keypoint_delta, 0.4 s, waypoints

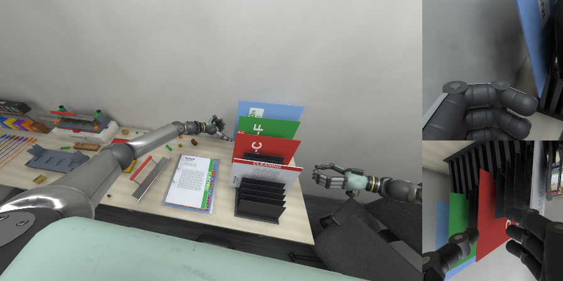R 481 576 298, -74 41 53, -61 -6 -79, 32, tips 0 -26 145, 23 23 147, 0 24 146, -23 23 146. L 87 602 614, 86 33 39, 31 27 -91, 55, tips 0 94 133, 23 22 98, 0 22 98, -23 22 98. Base. Head 10 50. Camera 797, 0 77 64, 100 0 0

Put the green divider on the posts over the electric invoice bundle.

R511457653496505490505511495t500500500i500500500m500500500r500500500 L500500501498500503501502495t500499500i500500501m500500500r500500500 B500500500
